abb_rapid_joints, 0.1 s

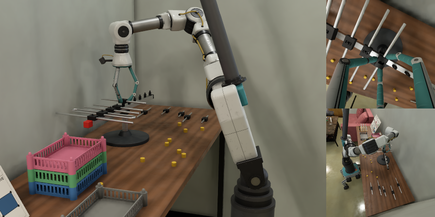R joints -4 136 29 101 -49 82 -43, 544 -254 180, 0 0 -100, -30 -95 0, 28, tips 0 -15 198, 21 10 199, -20 10 199. Torso joints 127. Base. Camera 140 1525 597, 13 -96 -24, -99 -13 0
MoveAbsJ [-3.6,135.8,29.3,101.3,-49.3,81.7,-43.2], vmax, fine, tool0;
g_MoveTo 27.6;
Set_thumb [0.0,-15.1,198.0];
Set_index [20.8,9.7,198.8];
Set_middle [-20.3,9.9,198.9];
Set_torso [127.4];
Set_base [0.0,0.0,0.0];

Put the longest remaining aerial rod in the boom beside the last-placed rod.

MoveAbsJ [-4.0,135.6,29.1,102.1,-49.8,80.6,-42.8], vmax, fine, tool0;
g_MoveTo 12.9;
Set_thumb [0.0,1.4,192.6];
Set_index [-6.6,-5.5,187.8];
Set_middle [6.7,-5.3,188.0];
Set_base [-0.1,-0.1,0.0];
